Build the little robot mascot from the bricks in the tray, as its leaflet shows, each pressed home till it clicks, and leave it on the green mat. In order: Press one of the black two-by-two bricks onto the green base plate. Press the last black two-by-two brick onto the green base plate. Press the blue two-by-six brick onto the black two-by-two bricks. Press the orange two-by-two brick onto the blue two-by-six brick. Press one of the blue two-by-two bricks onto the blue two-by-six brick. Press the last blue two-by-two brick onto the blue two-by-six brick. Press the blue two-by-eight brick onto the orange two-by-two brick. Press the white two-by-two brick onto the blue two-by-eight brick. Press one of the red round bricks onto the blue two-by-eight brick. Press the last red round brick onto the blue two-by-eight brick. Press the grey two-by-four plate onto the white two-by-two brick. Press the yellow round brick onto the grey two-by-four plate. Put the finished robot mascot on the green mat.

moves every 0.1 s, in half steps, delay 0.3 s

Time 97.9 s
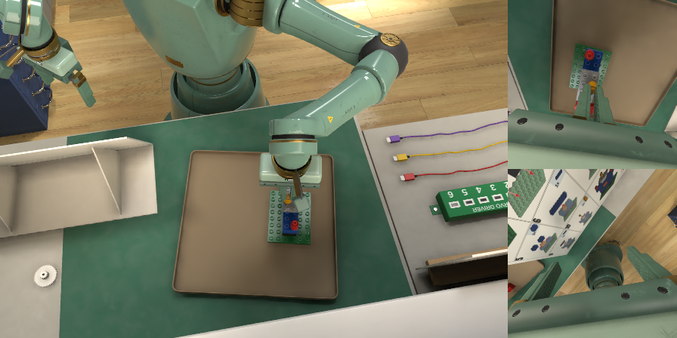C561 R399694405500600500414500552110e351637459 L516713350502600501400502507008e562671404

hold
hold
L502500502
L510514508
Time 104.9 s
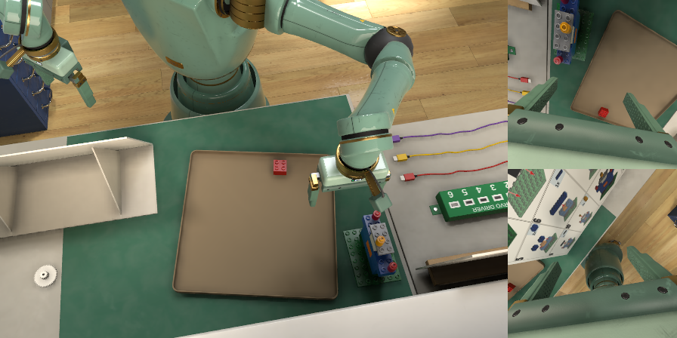C561 R399694405500600500414500552110e351637459 L542703344500600500401500485110e565671408

done
